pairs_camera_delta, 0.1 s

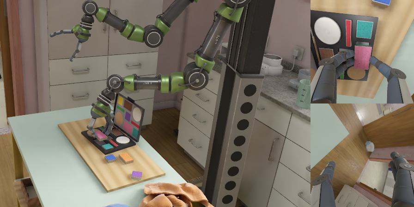R -458 -281 1812, -81 57 11, -58 -78 -23, 126, tips 0 -75 146, 12 74 147, -12 74 147. L -244 132 1617, -9 91 41, -78 20 -60, 34, tips 0 26 145, 12 -25 147, -12 -25 147. Camera 871, 9 -91 -41

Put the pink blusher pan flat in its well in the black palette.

R: position x=+0 y=+0 z=+0 index index_x=+0 index_y=+0 index_z=+0 middle middle_x=+0 middle_y=+0 middle_z=+0 | L: position x=+0 y=+3 z=+1 rotation rx=-0.1 ry=+0.1 rz=+0.3 grip=-15 thumb thumb_x=+0 thumb_y=-9 thumb_z=-2 index index_x=+0 index_y=+7 index_z=-2 middle middle_x=+0 middle_y=+8 middle_z=-2
